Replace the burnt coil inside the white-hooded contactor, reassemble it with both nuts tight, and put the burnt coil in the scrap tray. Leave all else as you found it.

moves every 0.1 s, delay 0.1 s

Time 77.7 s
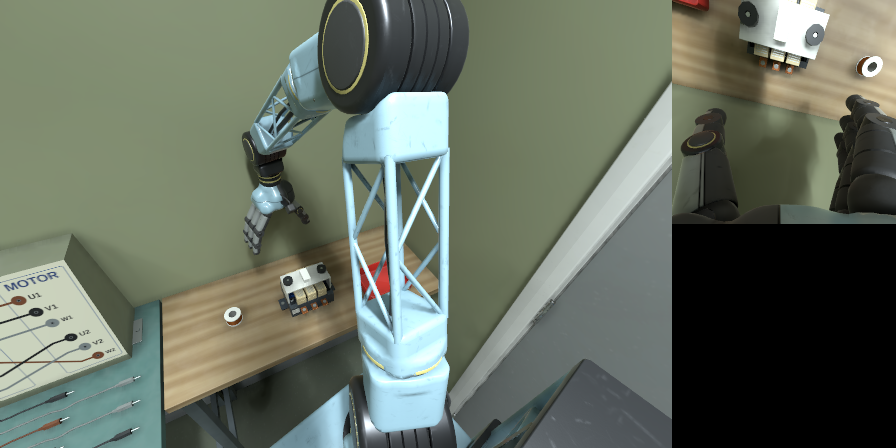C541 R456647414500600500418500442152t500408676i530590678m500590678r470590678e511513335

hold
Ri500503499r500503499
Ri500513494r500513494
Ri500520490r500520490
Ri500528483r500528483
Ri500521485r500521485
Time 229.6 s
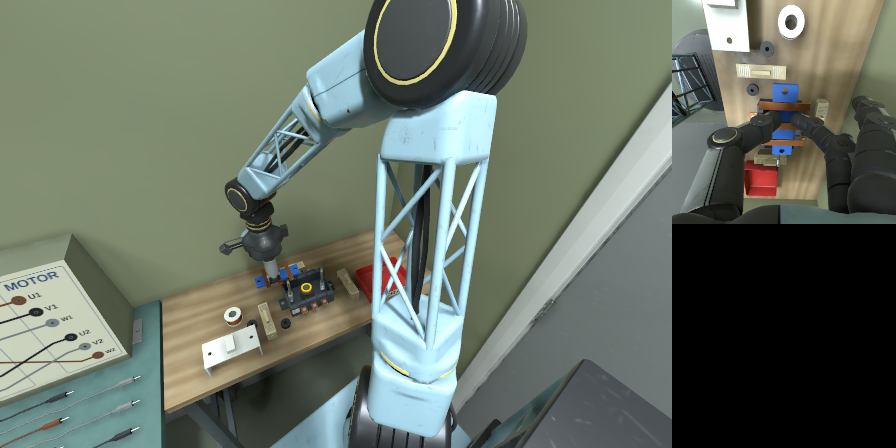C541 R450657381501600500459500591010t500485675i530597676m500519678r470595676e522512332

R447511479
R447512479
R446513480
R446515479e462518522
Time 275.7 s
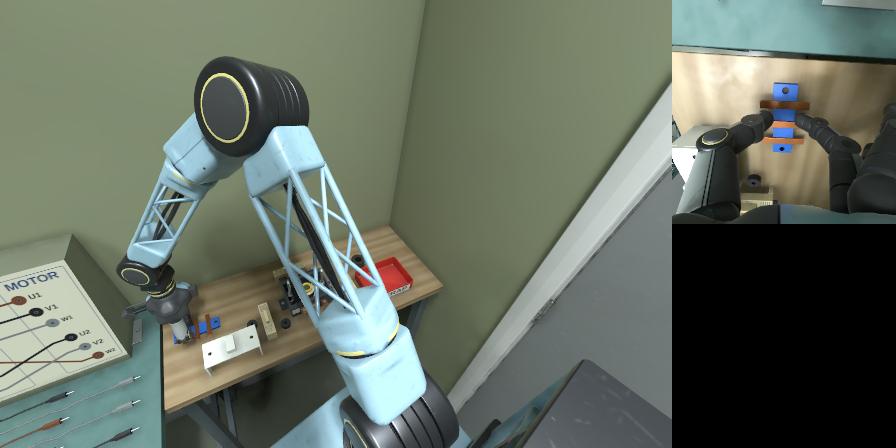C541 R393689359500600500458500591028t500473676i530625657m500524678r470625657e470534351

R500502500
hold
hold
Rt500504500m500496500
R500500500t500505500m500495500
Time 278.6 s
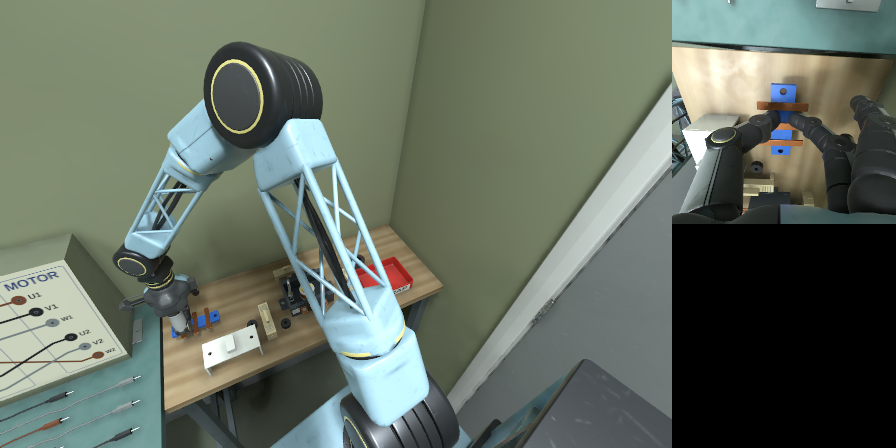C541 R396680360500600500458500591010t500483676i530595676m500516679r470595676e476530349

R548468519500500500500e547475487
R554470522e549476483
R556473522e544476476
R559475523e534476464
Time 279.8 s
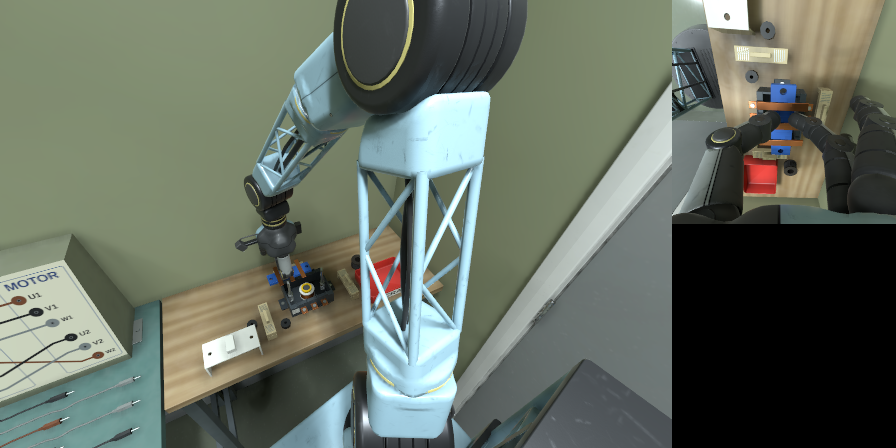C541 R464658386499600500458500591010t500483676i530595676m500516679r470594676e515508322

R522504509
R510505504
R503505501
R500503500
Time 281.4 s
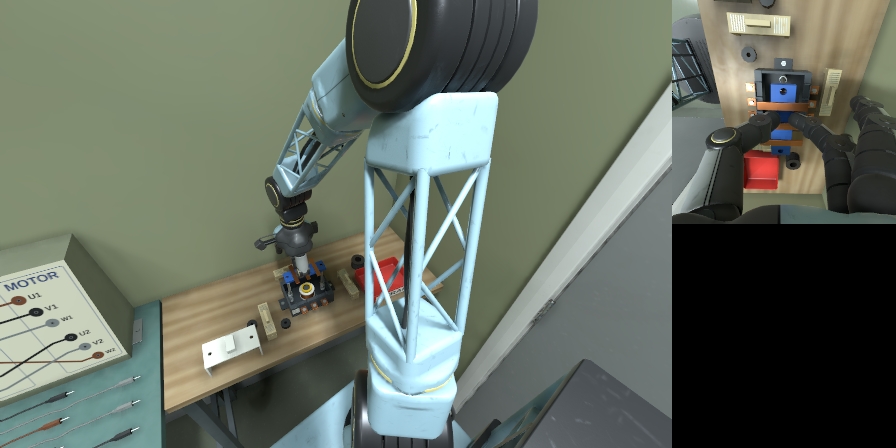C541 R472661389500600501459499591010t500483676i530595676m500516679r470594676e518508323

R500509500
R500509500
R500506500
R499504500
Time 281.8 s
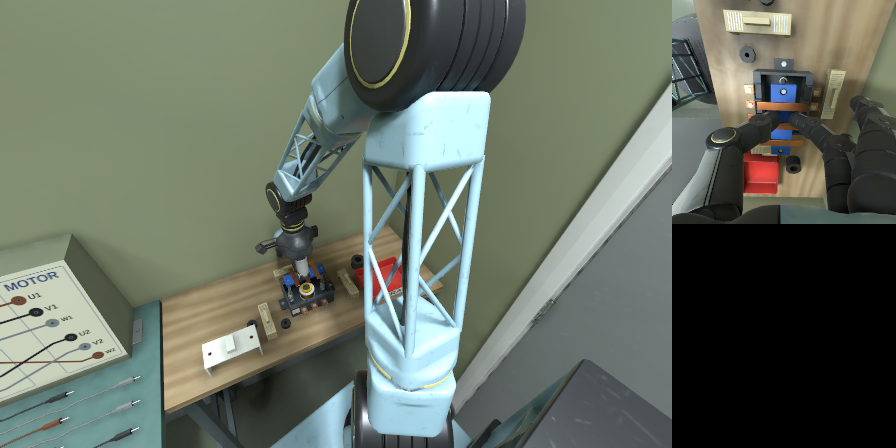C541 R472665389500600500459500591010t500483676i530595676m500516679r470594676e517509326

R499503501
R500503500
R502502499
R502503498
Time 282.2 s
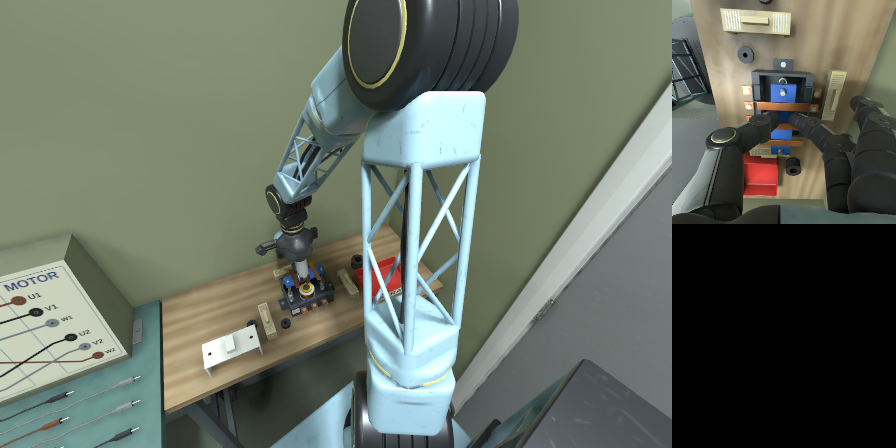C541 R471666389500600501459499591010t500483676i530595676m500516679r470594676e517510328

R500504498
R499502500
R500501502
R500501502
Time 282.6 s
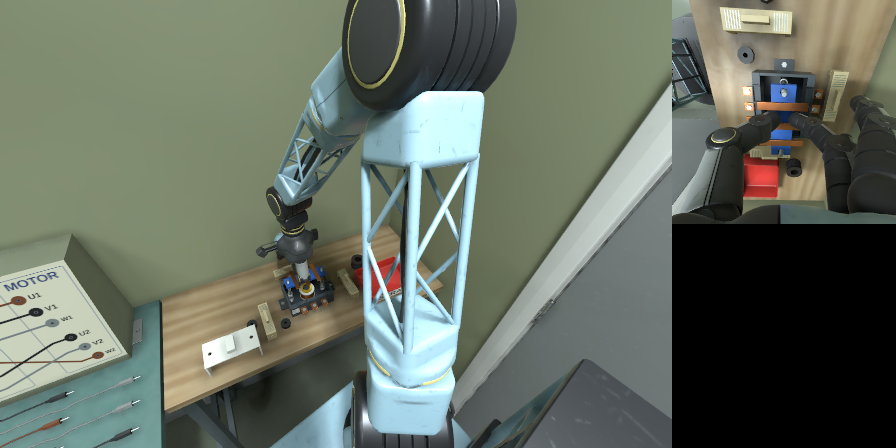C541 R472667389500600501459499591010t500483676i530595676m500516679r470594676e517510328

R500502500
hold
hold
hold
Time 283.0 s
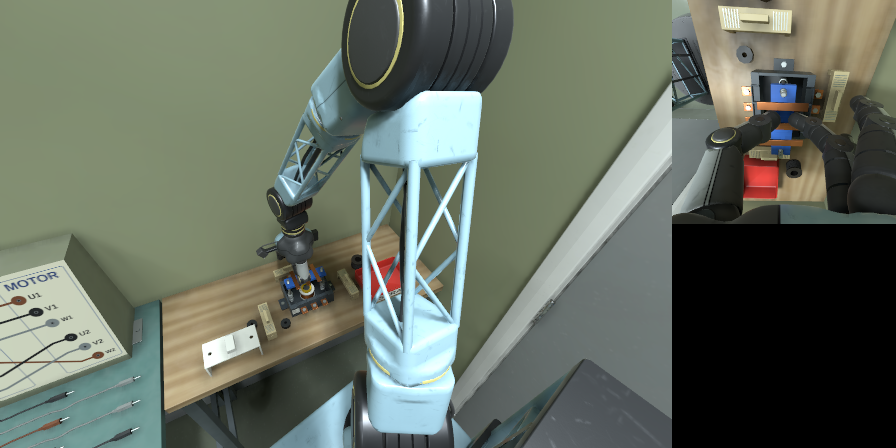C541 R472668389500600500459499591010t500483676i530595676m500516679r470594676e517511329

R500505500
R500512500
R500518500e500507518
R500520499
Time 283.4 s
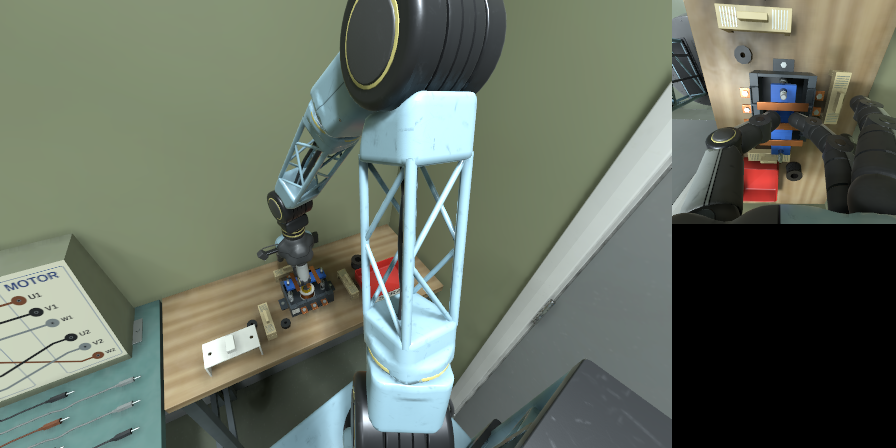C541 R472671389500600501459499591010t500483676i530595676m500516679r470594676e517511331

R501518499
R500516499
R500510500
R500506500
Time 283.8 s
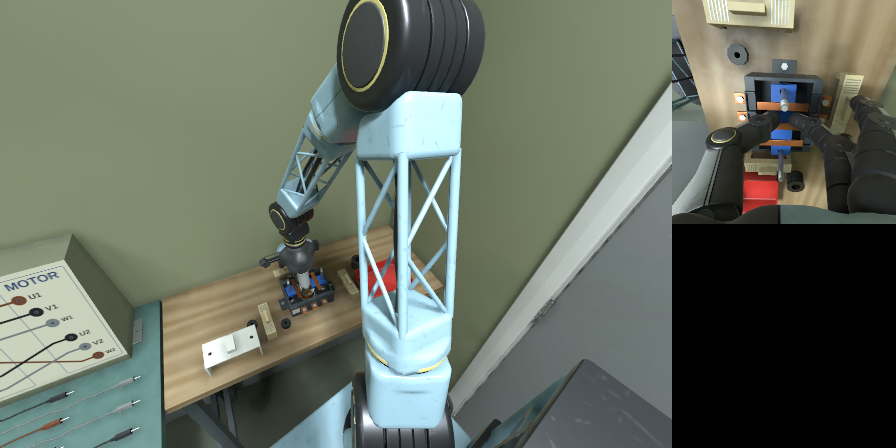C541 R472678389500600500459500591010t500483676i530595676m500516679r470594676e516514338

R500502500
hold
hold
Rt500533480i500503499m500449464r500503499
R500500500t500517491i500514492m500469483r500513493
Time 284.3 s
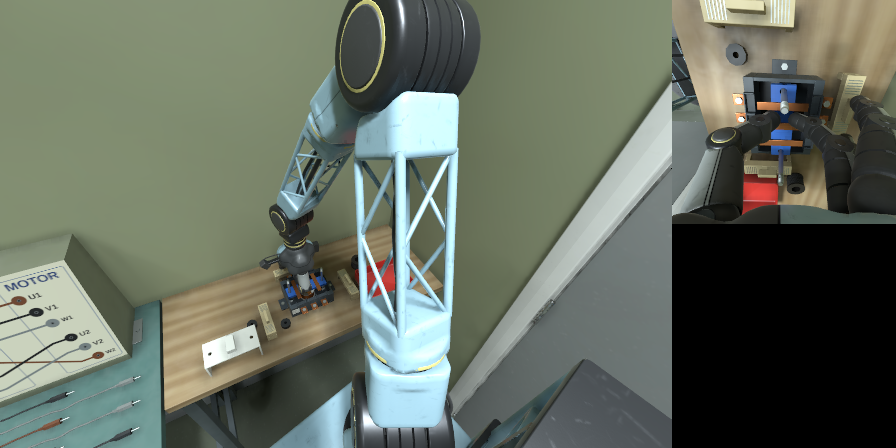C541 R472679389500600501459499591010t500483676i530595676m500516679r470594676e515515339

R500499500t500498498i500517491m500497496r500524485
Rt500490500i500520487m500508499r500521487
Rt500489501i500517487m500510500r500514490
R500497500t500491501i500513490m500510501r500508494
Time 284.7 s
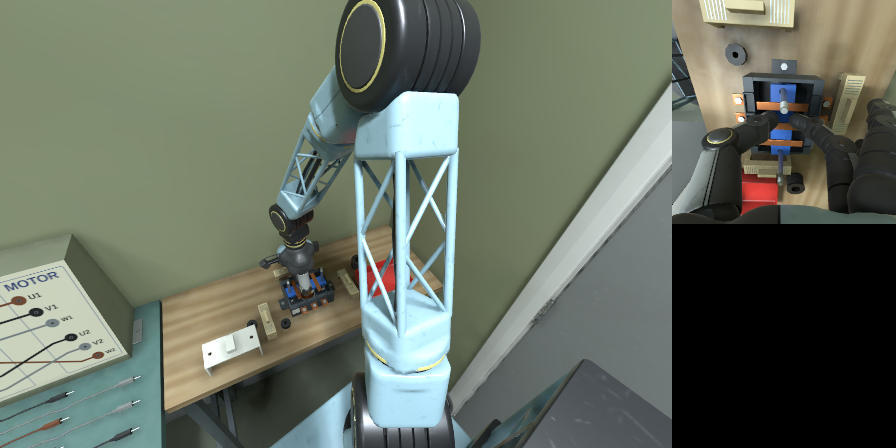C541 R472679389500600501459499591017t500479675i530614665m500519677r470617663e515515339

R500492500t500496501m500504501r500507495
R500486500t500499500
R500482500m500499500
R500482500
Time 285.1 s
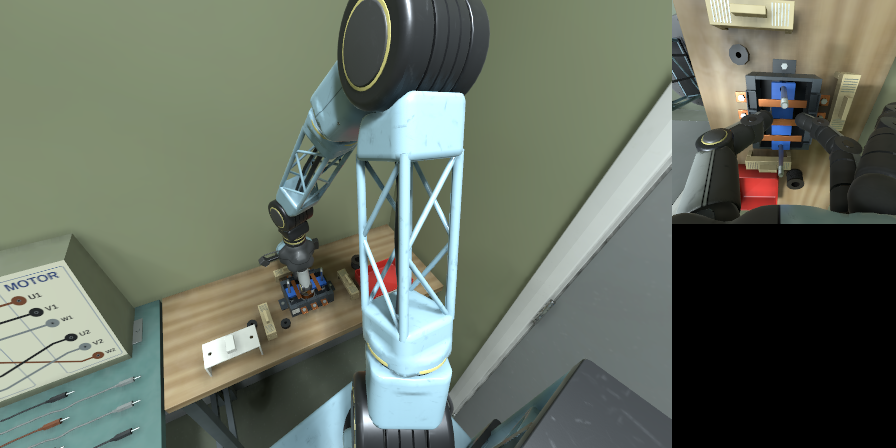C541 R472675389500600501459499591030t500473676i530625657m500526678r470625657e516514336

R500486501
R500491500
hold
hold
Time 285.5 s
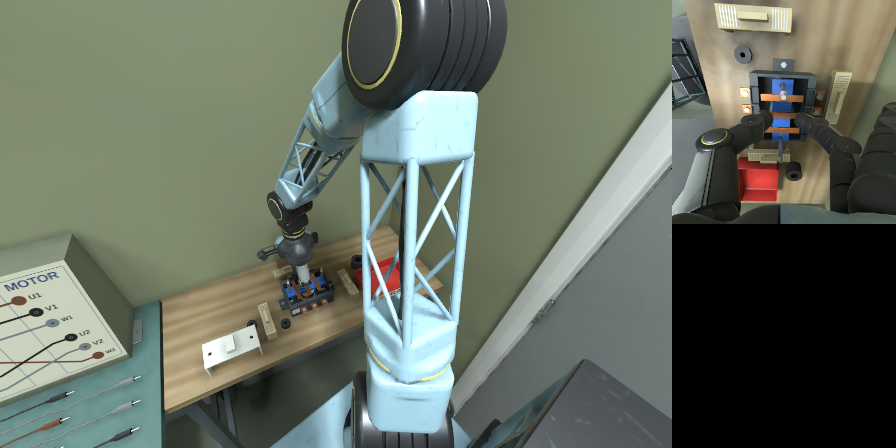C541 R472670389500600501459499591029t500473676i530624658m500525678r470625657e517511331

hold
R499494498t500496500m500504500
R497487496t500493500m500507500
R493481493t500490500m500510500
R490482491t500489500m500511500
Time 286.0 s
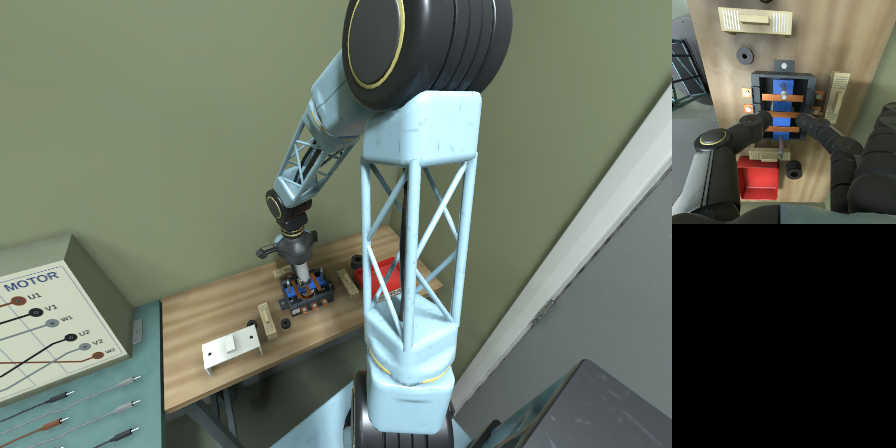C541 R471668388500600501459499591035t500470676i530624658m500528678r470625657e517510329

R487485488t500488500m500512500
R487490486t500488500m500512500
R486495485t500487500m500512500
R486499485499500500500t500487500m500511500
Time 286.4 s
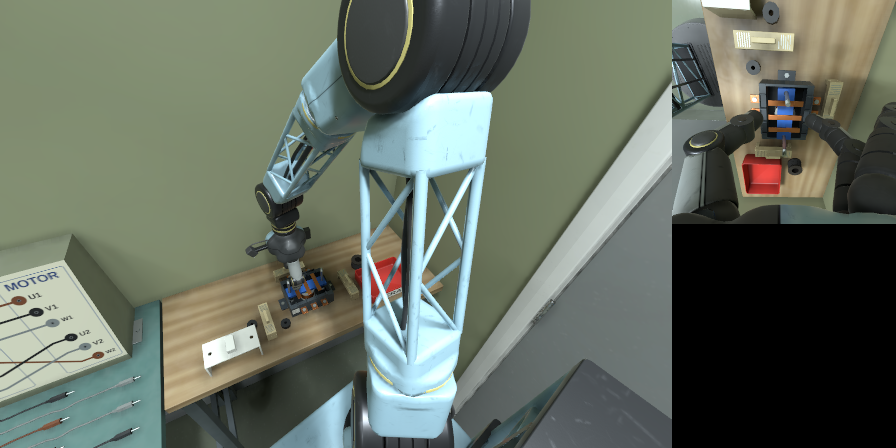C541 R466661384500600501459499591061t500457676i530624658m500542678r470625657e516508322

R485502486t500487500m500511500
R486505486t500488500m500511500
R486508486t500488500m500512500
R486510486t500488500m500512500
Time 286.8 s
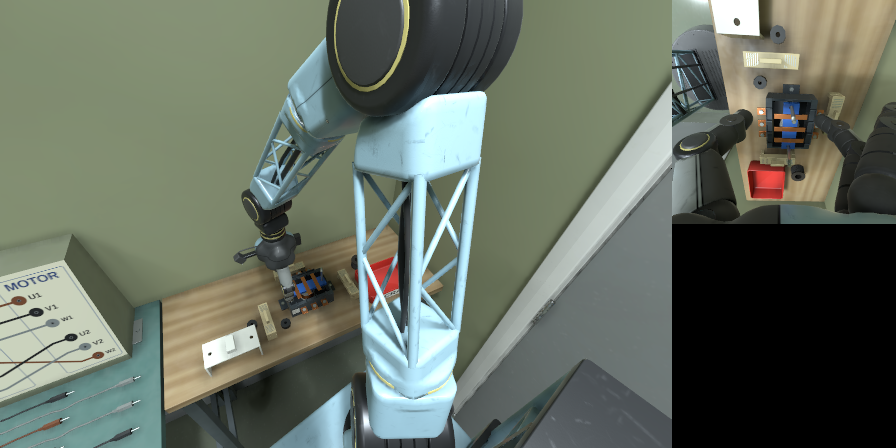C541 R461662378500600500459500591089t500443676i530624658m500555678r470625657e514508321

R485513485t500488500m500511500
R485515485
R486515485
R486515486e493506513
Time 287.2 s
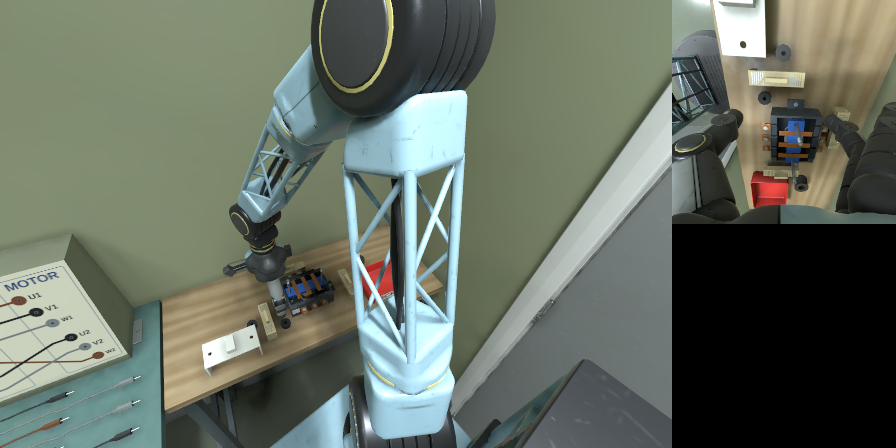C541 R455667372500600500459500591115t500430676i530624658m500569678r470625657e510509324

R487515487
R489515489
R492513492
R495512494
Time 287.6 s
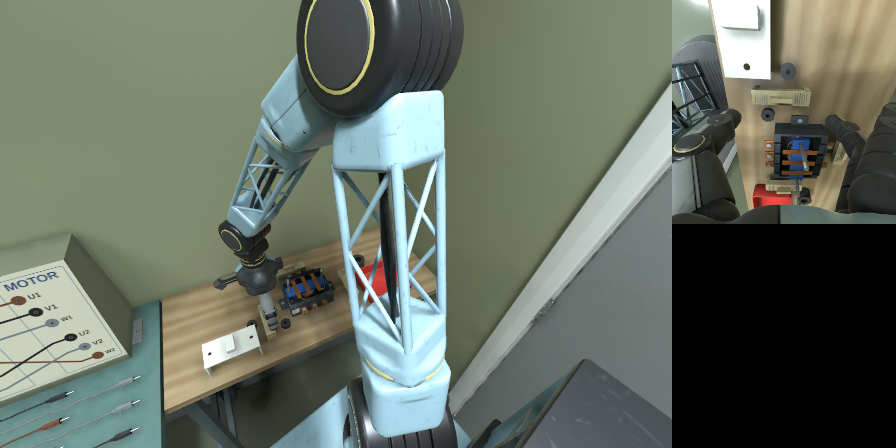C541 R449673367500600500459500591118t500428676i530624658m500570678r470625657e507511328

R498510497
R500507499
R500504500
hold
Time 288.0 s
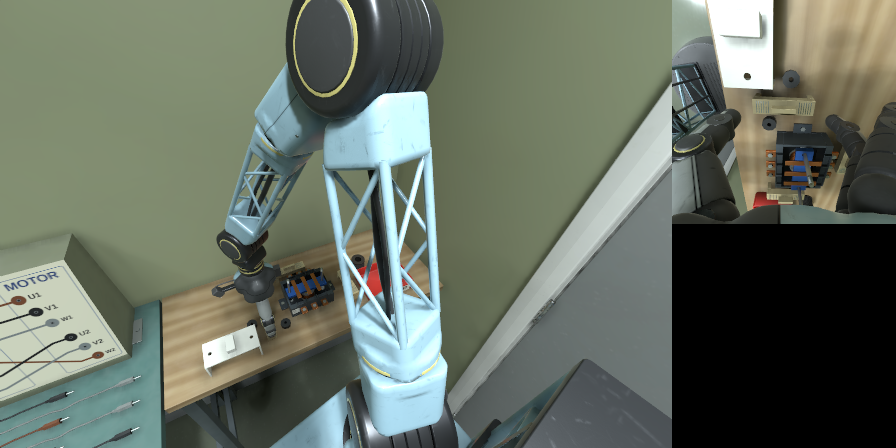C541 R448677366500600500459500591118t500428676i530624658m500570678r470625657e504513332

hold
hold
R500506500
R500513500499499500500
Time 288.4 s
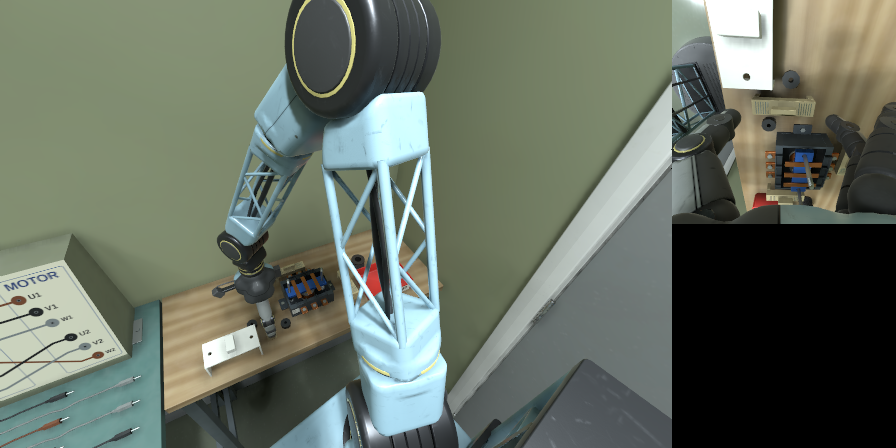C541 R448677366500600500459500591118t500428676i530624658m500570678r470625657e504513332

R500518499
R500519500500500500500
R500518499
R500516500
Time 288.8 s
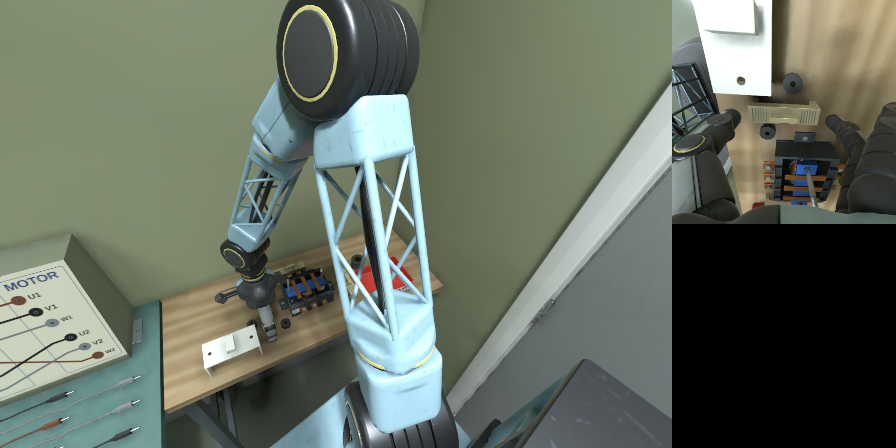C541 R448685366500600499459501591118t500428676i530624658m500570678r470625657e501516338

R500511500
R501506500
hold
hold
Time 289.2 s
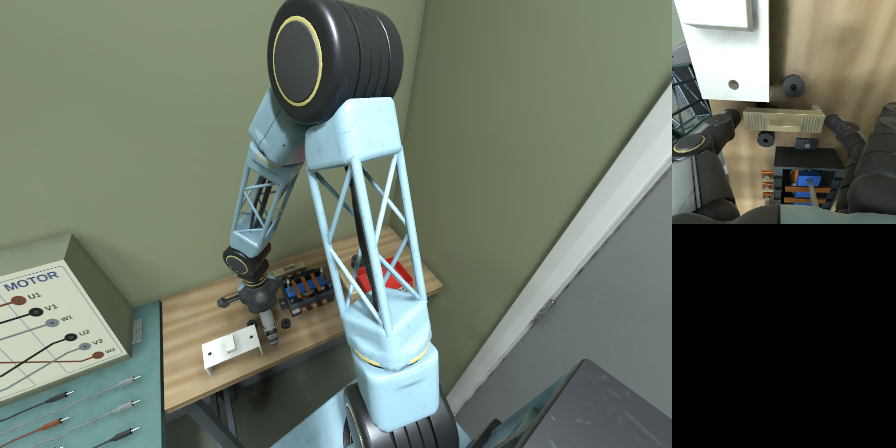C541 R448689366500600500459500591118t500428676i530624658m500570678r470625657e498518341

hold
R500500500t500504500m500497500
Rt500508500m500494500
Rt500511500m500491500
Rt500502500m500499500
Rt500508500i500499501m500484500r500497503
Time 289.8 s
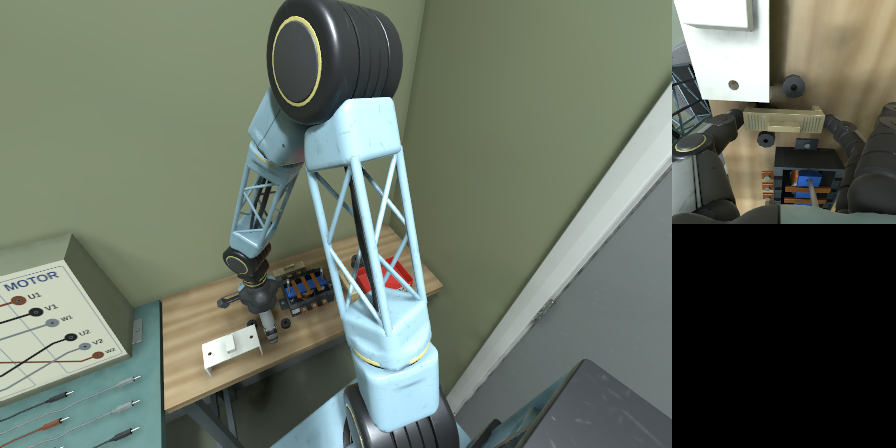C541 R448689366500600500459500591104t500436676i530624658m500563678r470625657e497518341

Rt500524499i500496504m500460496r500494505
Rt500541495i500492506m500438485r500493506
Rt500544493i500491507m500437483r500492506
R500499500t500547491i500492506m500435480r500492506
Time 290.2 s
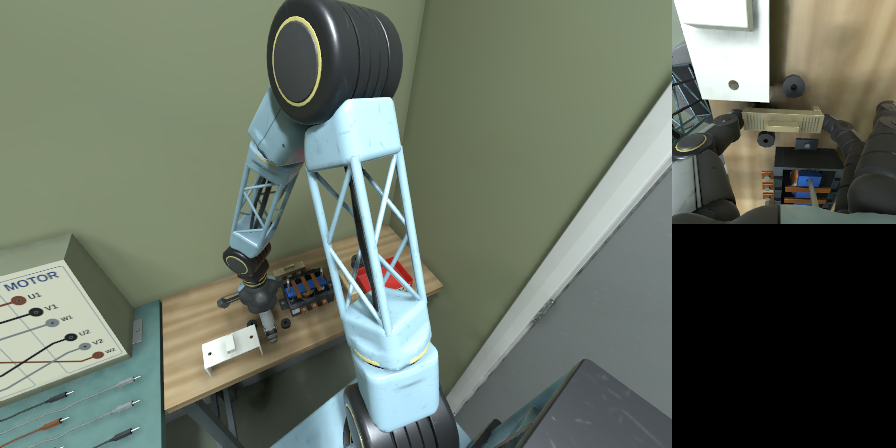C541 R448689366500600500459500591099t500437676i530618663m500559678r470619662e497518341

R500497500t500544493i500492505m500438483r500492506
R500490500t500539495i500492505m500444486r500492505
R500480500t500533497i500492505m500451491r500492505
R502469502t500528498i500492505m500459493r500492505
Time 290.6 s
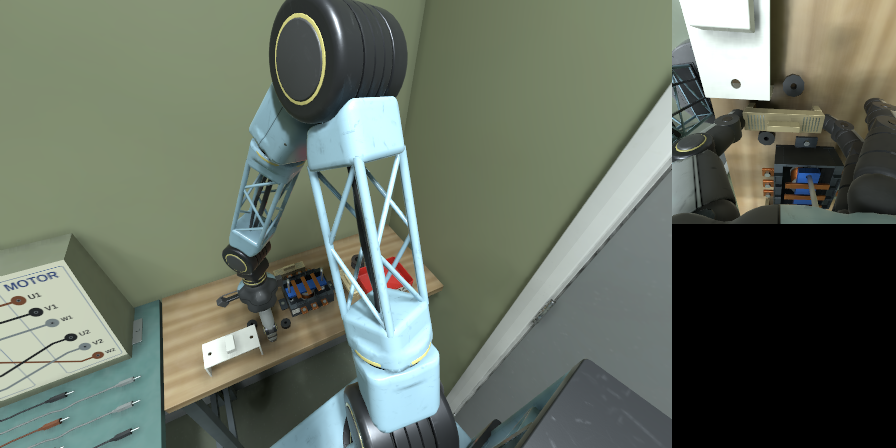C541 R448686365500600500459500591099t500438676i530608669m500559678r470609669e498517340

R505462506t500524499i500492505m500463495r500492505
R511458513t500523499i500492504m500465496r500493504
R519457521t500522499m500466496
R526459528
